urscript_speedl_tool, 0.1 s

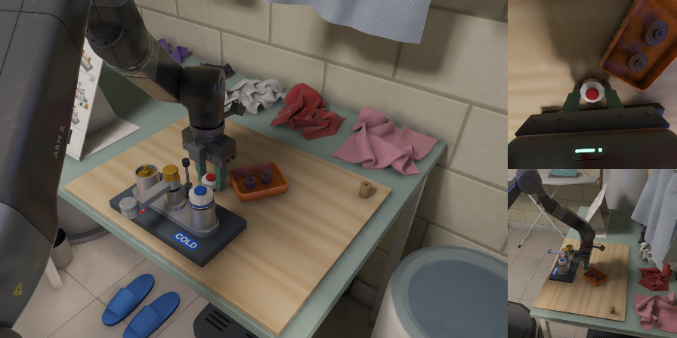R -90 591 719, 0 100 0, 79 0 -61, 43. Base. Camera 619, 0 61 79, 100 -1 0

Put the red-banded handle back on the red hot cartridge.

speedl(in_tool([0.004, -0.001, -0.028, 0.00, 0.00, 0.00]), a=5)
rq_move(191)
set_base([0.000, 0.000, 0.00])
